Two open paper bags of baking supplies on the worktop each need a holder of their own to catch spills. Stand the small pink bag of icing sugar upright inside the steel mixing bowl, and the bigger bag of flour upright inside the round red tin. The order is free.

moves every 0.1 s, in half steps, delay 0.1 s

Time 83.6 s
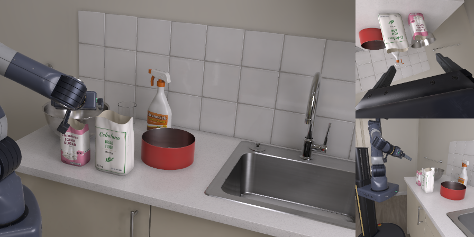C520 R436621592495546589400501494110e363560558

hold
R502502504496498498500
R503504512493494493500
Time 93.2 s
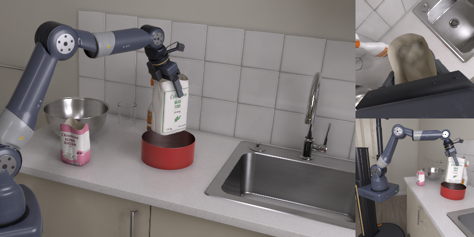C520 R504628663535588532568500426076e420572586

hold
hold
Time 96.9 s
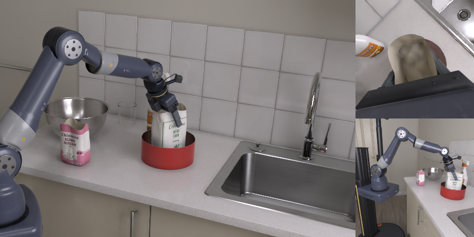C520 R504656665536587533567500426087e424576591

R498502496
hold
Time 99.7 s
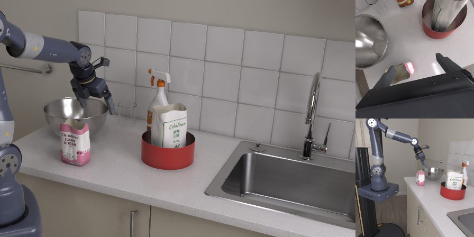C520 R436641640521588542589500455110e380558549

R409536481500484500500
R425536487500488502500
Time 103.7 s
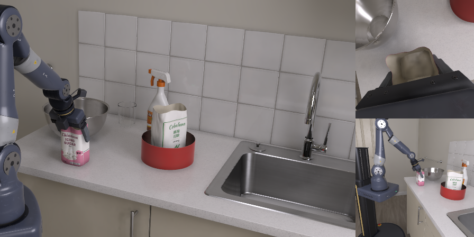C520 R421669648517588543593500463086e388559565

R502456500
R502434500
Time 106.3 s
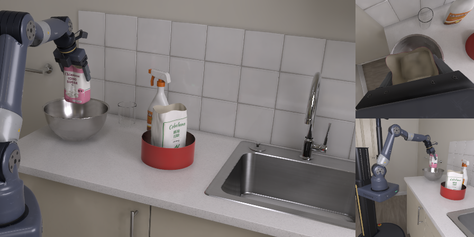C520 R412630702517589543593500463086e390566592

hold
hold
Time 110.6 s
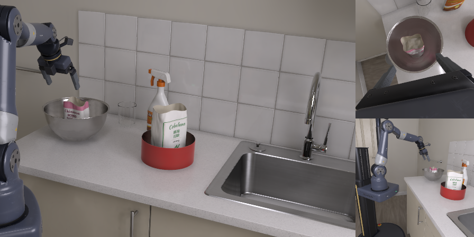C520 R402634685517589543593500464110e385561577

hold
hold
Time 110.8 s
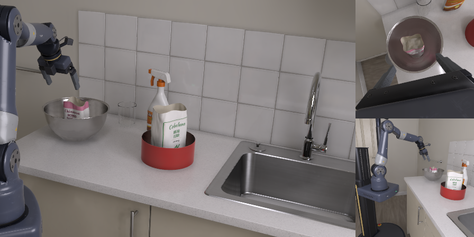C520 R402634685517589543593500464110e385561577

R502498498
hold
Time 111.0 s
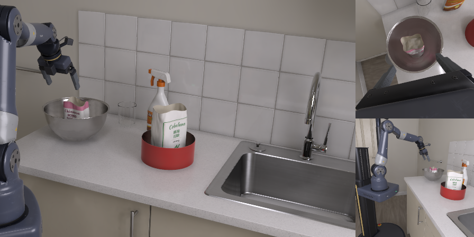C520 R402634685517589543593500464110e385561577

R502500498
hold
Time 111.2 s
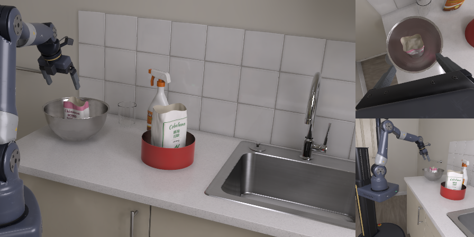C520 R403634685517589543593500464110e386561577

hold
hold
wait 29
done
